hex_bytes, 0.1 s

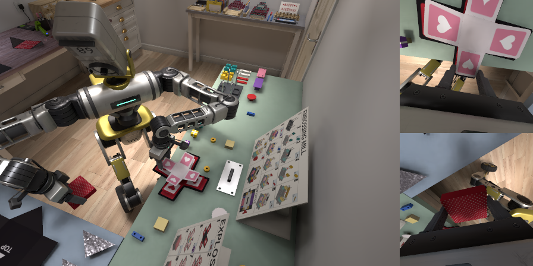R -415 669 343, 18 95 25, -82 0 58, 86. L -131 715 513, -4 100 3, -43 1 -90, 47. Base. Camera 774, 2 72 69, 100 -2 0

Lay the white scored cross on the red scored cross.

8008008008008008003CD8087FF86380080080098B800800800
